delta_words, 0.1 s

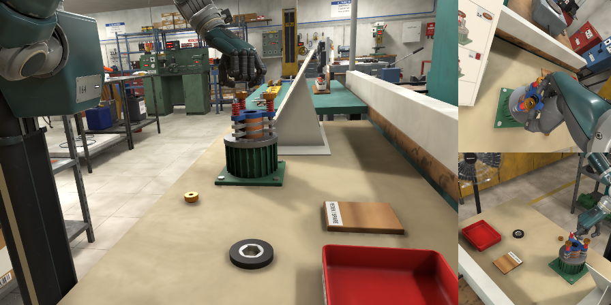R 23 74 756, 0 100 0, 82 0 -57, 21, tips 16 22 106, 17 72 108, 6 43 74, -10 41 66, -21 39 59. Base. Camera 264, -2 28 96, 100 7 0

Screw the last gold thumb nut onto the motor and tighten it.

R left 4 up 22 near 6 ccw 2 open 1t500499500i500501500m500500500r500500500l500500500 B500500500
